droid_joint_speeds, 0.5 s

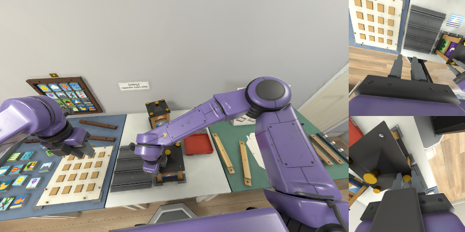R joints 113 10 72 117 81 81 6, 309 46 182, 0 0 -100, -95 30 0, 25. L joints 112 83 88 134 -27 -129 -81, 349 290 302, 0 0 -100, 1 -100 0, 26. Torso joints 790. Base. Camera 129 -9 705, 67 -8 -74, -11 -99 0

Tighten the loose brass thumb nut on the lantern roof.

[0.05, -0.02, -0.03, 0.00, 0.06, -0.06, -1.94, 0.73, 0.00, 0.00, 0.00, 0.00, 0.00, 0.00, 0.00, 0.73, 0.000, 0.000, 0.000, 0.000]
